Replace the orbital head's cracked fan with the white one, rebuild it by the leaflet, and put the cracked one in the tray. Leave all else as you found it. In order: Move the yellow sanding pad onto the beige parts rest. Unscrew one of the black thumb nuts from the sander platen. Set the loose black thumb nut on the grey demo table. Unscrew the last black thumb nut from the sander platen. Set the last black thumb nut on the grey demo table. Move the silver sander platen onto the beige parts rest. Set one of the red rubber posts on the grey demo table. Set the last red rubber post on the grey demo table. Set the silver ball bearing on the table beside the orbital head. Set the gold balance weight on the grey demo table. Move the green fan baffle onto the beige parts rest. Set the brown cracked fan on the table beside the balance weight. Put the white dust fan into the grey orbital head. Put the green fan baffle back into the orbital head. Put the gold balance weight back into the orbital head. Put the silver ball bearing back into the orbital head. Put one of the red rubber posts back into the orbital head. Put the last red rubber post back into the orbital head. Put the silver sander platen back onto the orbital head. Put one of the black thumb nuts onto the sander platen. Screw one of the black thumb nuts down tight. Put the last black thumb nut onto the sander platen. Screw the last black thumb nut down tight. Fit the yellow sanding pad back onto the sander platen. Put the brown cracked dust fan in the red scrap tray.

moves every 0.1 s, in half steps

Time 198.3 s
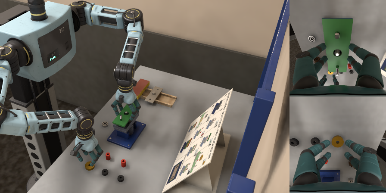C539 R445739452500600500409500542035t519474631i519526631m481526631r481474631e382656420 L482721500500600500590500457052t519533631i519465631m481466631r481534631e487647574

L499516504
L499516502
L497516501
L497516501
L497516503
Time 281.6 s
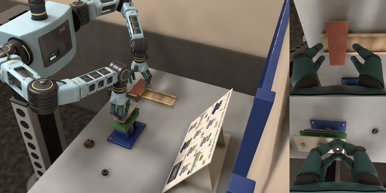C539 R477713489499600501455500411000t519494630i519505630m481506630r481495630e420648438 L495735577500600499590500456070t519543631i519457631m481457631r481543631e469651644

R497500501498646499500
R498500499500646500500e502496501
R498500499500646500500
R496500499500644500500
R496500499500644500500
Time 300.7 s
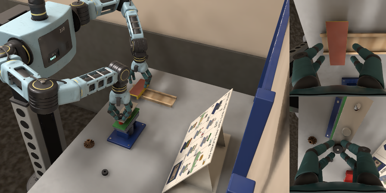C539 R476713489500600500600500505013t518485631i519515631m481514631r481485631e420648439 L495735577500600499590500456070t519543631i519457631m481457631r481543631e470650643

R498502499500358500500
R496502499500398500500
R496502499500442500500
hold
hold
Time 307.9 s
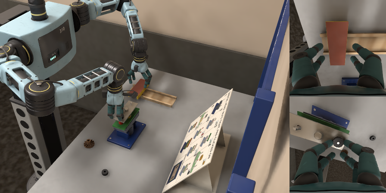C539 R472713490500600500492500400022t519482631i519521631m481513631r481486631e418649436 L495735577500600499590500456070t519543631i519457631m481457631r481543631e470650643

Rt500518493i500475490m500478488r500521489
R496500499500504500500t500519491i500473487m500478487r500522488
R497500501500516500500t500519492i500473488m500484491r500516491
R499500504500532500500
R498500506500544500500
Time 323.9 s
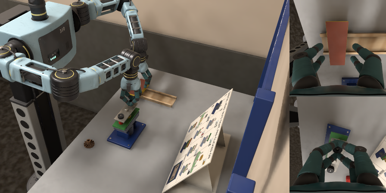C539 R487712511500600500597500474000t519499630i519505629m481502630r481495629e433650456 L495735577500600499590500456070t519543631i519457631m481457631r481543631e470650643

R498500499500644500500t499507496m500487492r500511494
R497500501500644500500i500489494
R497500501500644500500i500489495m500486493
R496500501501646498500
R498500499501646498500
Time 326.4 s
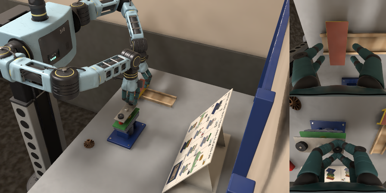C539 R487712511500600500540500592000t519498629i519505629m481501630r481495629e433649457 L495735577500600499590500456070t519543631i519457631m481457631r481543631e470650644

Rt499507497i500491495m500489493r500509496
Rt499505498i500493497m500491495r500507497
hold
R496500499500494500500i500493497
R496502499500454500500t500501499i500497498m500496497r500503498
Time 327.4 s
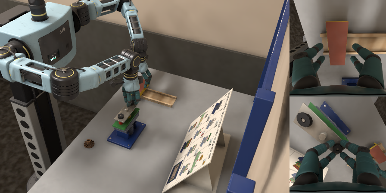C539 R487712511500600500456500590014t518484631i519515631m481515631r481486631e433649457 L495735577500600499590500456070t519543631i519457631m481457631r481543631e470650644

R498502499500352500500t500500499i500501500m500502500r500499500
R498500499500350500500t500502500m500499500
R496500499500350500500
R496500499500352500500
R496502499500352500500
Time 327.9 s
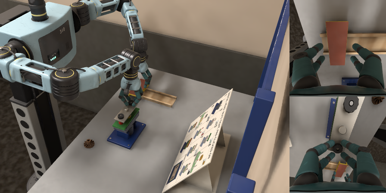C539 R487712511500600500400500508013t518485631i519515631m481515631r481485631e433650457 L495735577500600499590500456070t519543631i519457631m481457631r481543631e470650644

R496502499500352500500
R498502499500350500500
R498500499501350498500
R498500499501352498500
R496500499500352500500
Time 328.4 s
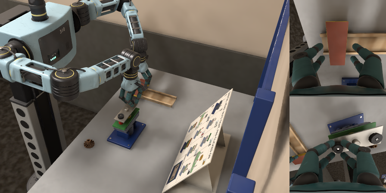C539 R487712511500600500443500418013t518485631i519515631m481515631r481485631e433650457 L495735577500600499590500456070t519543631i519457631m481457631r481543631e470650644

R496502499500352500500
R496502499500352500500
R496502499500352500500
R496500499500350500500
R497500497500350500500
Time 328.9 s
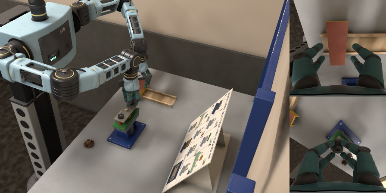C539 R487712511500600500542500409013t518485631i519515631m481515631r481485631e433650457 L495735577500600499590500456070t519543631i519457631m481457631r481543631e470650644

R499500497500350500500
R498502499500352500500
R498502499500352500500
R496502499500352500500
R496502499500352500500
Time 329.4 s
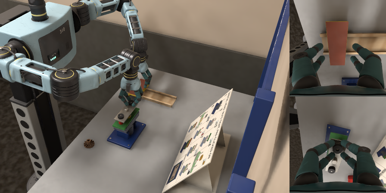C539 R487712511500600500600500490013t518485631i519515631m481515631r481485631e433650456 L495735577500600499590500456070t519543631i519457631m481457631r481543631e470650644

R496500499500352500500
R498500499500358500500
R498500499500396500500
hold
hold
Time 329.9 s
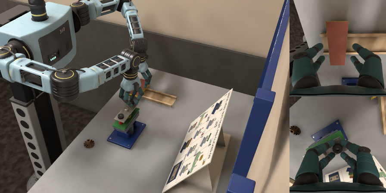C539 R487712511500600500579500561013t518485631i519515631m481515631r481485631e433650456 L495735577500600499590500456070t519543631i519457631m481457631r481543631e470650644

hold
hold
hold
R496502499500506500500t500505500i500495500m500496500r500505500
R496502499500512500500
R496502499500522500500t500506500i500495500m500495500
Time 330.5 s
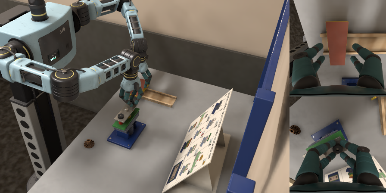C539 R487712511500600500580500560007t518489631i519512631m481513631r481488631e433650456 L495735577500600499590500456070t519543631i519457631m481457631r481543631e470650644

R496502499500534500500t500506500i500495500m500495500r500505500
R496500499500568500500t500506500i500495500m500495500r500505500e501490503
R496500499500602500500i500495500m500495500r500505500
R498500499500628500500i500496500m500495500r500504500
R498502499500638500500t500506497i500493497m500494497r500506497
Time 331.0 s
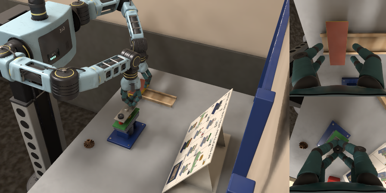C539 R487712511500600500599500514000t518494632i519507632m481508632r481493631e433649457 L495735577500600499590500456070t519543631i519457631m481457631r481543631e470650643

R498502499501642498500t500510495i500487493m500488494r500511494
R498502499501644498500t500513493i500483490m500484491r500516491
R496502499501646498500i500484491
R496500499500646500500
R496500499500646500500
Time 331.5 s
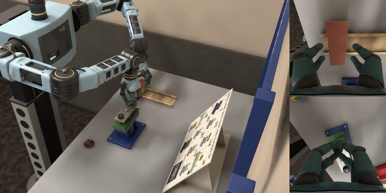C539 R487713511500600500565500424000t519495631i519506631m481506631r481495630e433650456 L495735577500600499590500456070t519543631i519457631m481457631r481543631e470650643

R498500499500644500500
R496500499500644500500
R496500499500644500500
R496502499500646500500
R496502499498646499500
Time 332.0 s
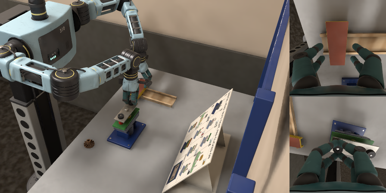C539 R487713511500600500470500405000t519495631i519506631m481506631r481495630e433650456 L495735577500600499590500456070t519543631i519457631m481457631r481543631e470650643

R496500499498646499500
R496500499500644500500
R496500499500644500500
R496500499500644500500
R496500499500646500500
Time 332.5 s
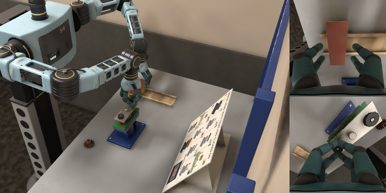C539 R487713511500600500403500475000t519495631i519506631m481506631r481495630e433650456 L495735577500600499590500456070t519543631i519457631m481457631r481543631e470650643

R496500499500646500500e500492500
R496500499500646500500
R496500499500644500500
R496500499500644500500
R496500499500644500500
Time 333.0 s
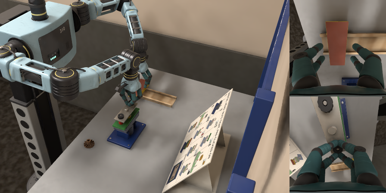C539 R487713511500600500428500569000t519495631i519506631m481506631r481495630e433649456 L495735577500600499590500456070t519543631i519457631m481457631r481543631e470650643

R496500499500646500500
R496500499500646500500
R496502499500646500500
R498502499500638500500
R498500499500600500500
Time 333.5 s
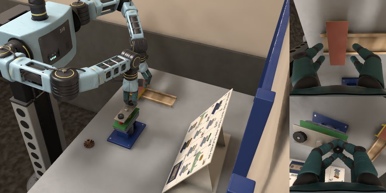C539 R487713511500600500520500598000t519495631i519506631m481506631r481495630e433650456 L495735577500600499590500456070t519543631i519457631m481457631r481543631e470650643

hold
hold
Rt500510495i500486493m500487494r500512494
Rt500508496i500489494m500490495r500510495
hold
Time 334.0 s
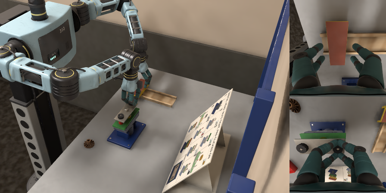C539 R487713511500600500543500590000t519495631i519506631m481506631r481495630e433650457 L495735577500600499590500456070t519543631i519457631m481457631r481543631e470650643

R496500499501476498500t500507497i500490495m500491496r500508496
R496500499500432500500t500500498i500497498m500498498r500501498
R498500499500390500500t500493500i500505500m500505500r500493500
R498502499500364500500t500491500i500508500m500508500r500491500
R496502499500356500500t500489501i500509501r500493501
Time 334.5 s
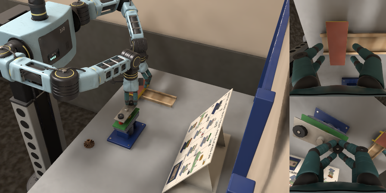C539 R487713511500600500486500599006t519489631i519511631m481511630r481489630e433650456 L495735578500600499590500456070t519543631i519457631m481457631r481543631e470650643

R496502499500352500500t500492501i500507501m500506501
R496502499500352500500t500498500i500503500
R496500499500352500500i500501500m500501500
R496500499500352500500i500499500
R496500499501352498500
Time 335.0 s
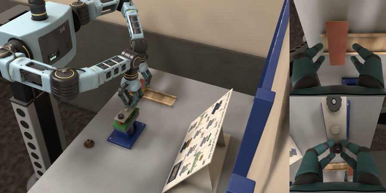C539 R487713511500600500408500538014t519485631i519515631m481515631r481486631e433650456 L495735577500600499590500456070t519543631i519457631m481457631r481543631e470650643

R498502499501350498500t500501500
R498502499501350498500
R498502499498352499500
R496502499498352499500
R496500499498352499500
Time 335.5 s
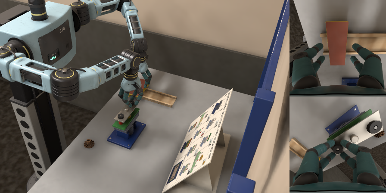C539 R487713511500600500420500440013t519486631i519515631m481514631r481486631e433650457 L495735577500600499590500456070t519543631i519457631m481457631r481543631e470650643

R496500499500352500500
R496500499500352500500
R498502499500352500500
R498502499500350500500
R498502499500350500500
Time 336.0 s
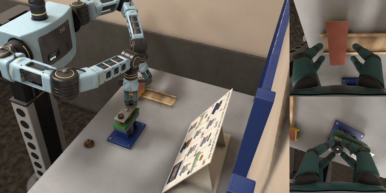C539 R487713511500600500512500401013t519486631i519515631m481514631r481486631e433650457 L495735577500600499590500456070t519543631i519457631m481457631r481543631e470650643

R496500499500350500500
R496500499500352500500
R496500499500352500500
R496502499500352500500
R498502499500352500500
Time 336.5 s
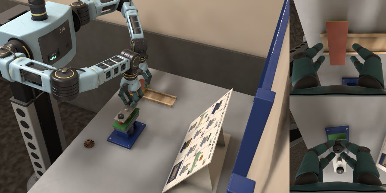C539 R487713511500600500592499460013t519486631i519515631m481514631r481486631e433650456 L495735577500600499590500456070t519543631i519457631m481457631r481543631e470650643

R498502499500352500500
R498502499500352500500
R496500499500350500500
R496500499499376502500
R496500499500420500500
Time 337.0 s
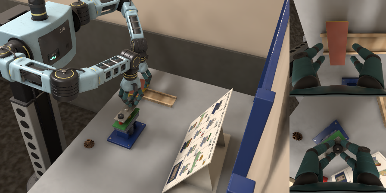C539 R487713511500600500585500553013t519486631i519515631m481514631r481486631e433650456 L495735577500600499590500456070t519543631i519457631m481457631r481543631e470650643

R498502499500462500500
hold
hold
hold
R496500499500506500500t500504500i500495500m500496500r500505500
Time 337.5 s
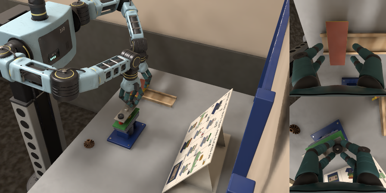C539 R487713511500600500579500562013t519486631i519514631m481514631r481486631e433650456 L495735577500600499590500456070t519543631i519457631m481457631r481543631e470650643

R496500499500512500500
R496500499500522500500t500505500i500495500r500505500
R496502499500536500500t500505500i500494500m500496500r500505500
R498502499500568500500t500505500i500495500m500496500r500505500
R498502499500602500500t500505500i500495500m500496500r500505500
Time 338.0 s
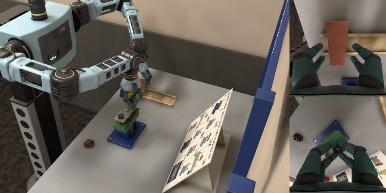C539 R487713511500600500592500539000t519493631i519507631m481509631r481493631e433650456 L495735577500600499590500456070t519543631i519457631m481457631r481543631e470650643

R498502499500628500500m500496500
R496502499500638500500t500501500m500496501
R496502499501642498500t500504498i500493497m500494498r500506497
R496502499501644498500t500508496i500487493m500489494r500512494
R498502499500646500500t500512494i500483490m500484491r500516491e501494503
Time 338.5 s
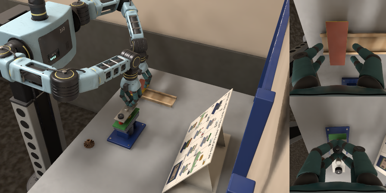C539 R487713511500600500585500447000t519494631i519505631m481507631r481495631e433650456 L495735577500600499590500456070t519543631i519457631m481457631r481543631e470650643

R498500499500646500500
R498500499500644500500i500483491r500516492
R496500499501644498500
R496500499501644498500
R496500499500646500500
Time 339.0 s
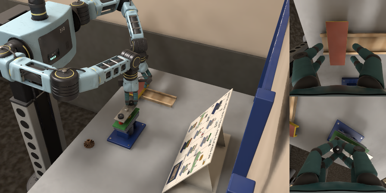C539 R487713511500600500500500400000t519494631i519505631m481507631r481496631e433650456 L495735577500600499590500456070t519543631i519457631m481457631r481543631e470650643

R498500499500646500500
R498500499500646500500
R496500499500644500500
R496500499500644500500
R496500499500644500500
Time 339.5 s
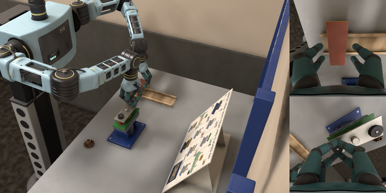C539 R487713511500600500415500447000t519494631i519505631m481507631r481496631e433650456 L495735577500600499590500456070t519543631i519457631m481457631r481543631e470650643

R496500499500646500500
R496500499500646500500
R496500499500646500500
R498500499500644500500e501492503
R498500499500644500500
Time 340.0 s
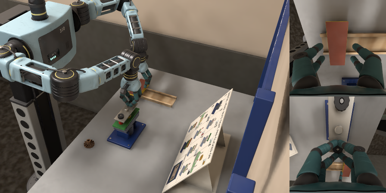C539 R487713511500600500410500544000t519494631i519505631m481507631r481496631e433650456 L495735577500600499590500456070t519543631i519457631m481457631r481543631e470650643

R498500499500644500500
R496500499500646500500
R496500499500646500500
R496500499500646500500
R498500499500644500500
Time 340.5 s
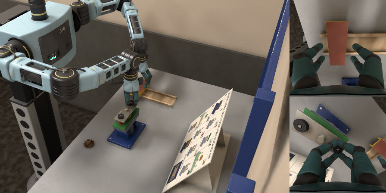C539 R487713511500600500490500600000t519494631i519505631m481507631r481496631e433650456 L495735577500600499590500456070t519543631i519457631m481457631r481543631e470650643

R498500499500636500500
R496500499500600500500
hold
hold
hold
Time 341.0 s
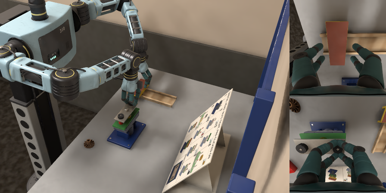C539 R487713511500600500543500590000t519494631i519505631m481507631r481496631e433650457 L495735577500600499590500456070t519543631i519457631m481457631r481543631e470650643

R496500499501502498500
hold
hold
Rt499509496i500486493m500487493r500513493
R498500499500476500500t499508496i500488494m500488494r500511494
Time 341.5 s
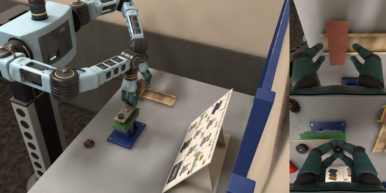C539 R487713511500600500543500590000t519494631i519505631m481507631r481496631e433650456 L495735577500600499590500456070t519543631i519457631m481457631r481543631e470650643

R498500499500430500500t499501498i500496497m500496497r500502497
R498500499500390500500t500494500i500506500m500504500r500493500
R498500499500364500500t500492500i500509500m500507500r500490500
R496502499500356500500t500493501
R496502499500352500500
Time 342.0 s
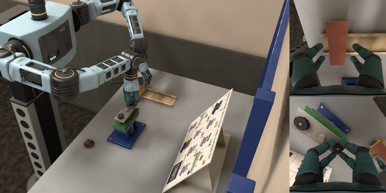C539 R487713511500600500466500594010t519487631i519513631m481513631r481487631e433650456 L495735577500600499590500456070t519543631i519457631m481457631r481543631e470650643

R496502499500352500500
R496502499500350500500
R496502499500350500500
R498500499500350500500
R498500499500352500500
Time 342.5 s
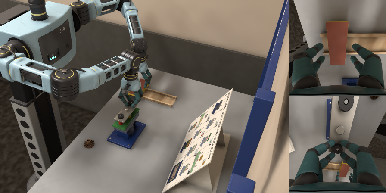C539 R487713511499600500402499518013t519486631i519515631m481514631r481485631e433650456 L495735577500600499590500456070t519543631i519457631m481457631r481543631e470650643

R498500499501352498500
R496502501501352498500
R496502499501350498500
R496502499500350500500
R496500499500352500500
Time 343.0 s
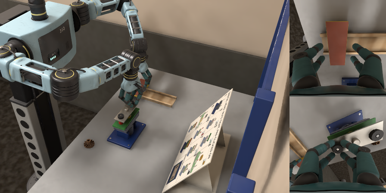C539 R487713511500600500435500424013t519486631i519515631m481514631r481485631e433650456 L495735577500600499590500456070t519543631i519457631m481457631r481543631e470650643

R496500499500352500500
R498500499501352498500
R498502499501350498500
R496502499501350498500
R496502499500350500500
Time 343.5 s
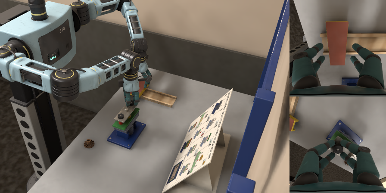C539 R487713511500600500533500406013t519486631i519515631m481514631r481485631e433650456 L495735577500600499590500456070t519543631i519457631m481457631r481543631e470650643

R496502499500352500500
R498500499500352500500
R498500499500352500500
R498500499500352500500
R496502499500350500500
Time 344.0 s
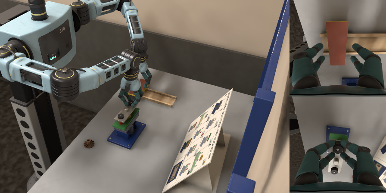C539 R487713511500600500598500480013t519486631i519515631m481514631r481485631e433650457 L495735577500600499590500456070t519543631i519457631m481457631r481543631e470650643

R496502499500350500500
R496502499500350500500
R498500499500376500500
R498500499500420500500
hold
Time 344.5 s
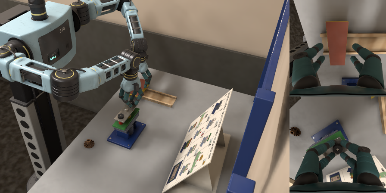C539 R487713511500600500580500560013t519486631i519515631m481514631r481485631e433650457 L495735577500600499590500456070t519543631i519457631m481457631r481543631e470650643

hold
hold
hold
R496502499500506500500t500505500i500495500m500496500r500504500
R496502499500514500500
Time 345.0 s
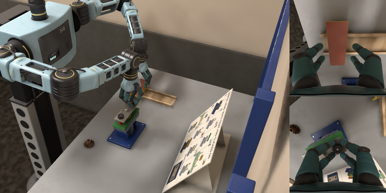C539 R487713511500600500579500561009t519488631i519513631m481513631r481487631e433650457 L495735577500600499590500456070t519543631i519457631m481457631r481543631e470650643

R496502499500522500500t500505500i500495500m500496500r500504500
R496502499500536500500t500506500i500495500m500496500r500504500
R496502499500568500500t500505500i500495500m500496500r500504500
R498500499500602500500t500505500i500495500m500496500r500504500
R498500499501628498500t500501500m500496500r500504500
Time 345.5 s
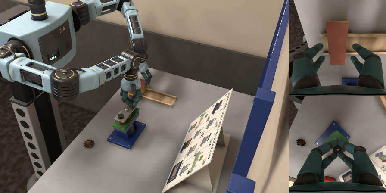C539 R487713511500600500597500523000t519493632i519507632m481508631r481492631e433650457 L495735577500600499590500456070t519543631i519457631m481457631r481543631e470650643

R498502499501640498500t500502499i500498499m500499500r500501500
R496502499501644498500t500506497i500492496m500493497r500506497
R496502499500644500500t500511495i500487493m500487494r500512494e500494500
R498502499500644500500t500513494i500483491m500484492r500515492
R498500499500644500500m500485492
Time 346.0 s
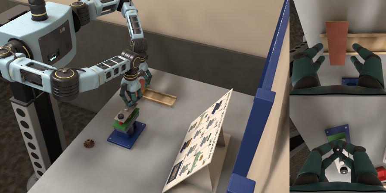C539 R487713511500600500572500431000t519495631i519506631m481506631r481495630e433650457 L495735577500600499590500456070t519543631i519457631m481457631r481543631e470650643

R498500499500646500500m500485492
R496500499501646498500
R496500499500646500500
R496500499500646500500
R496500499500646500500
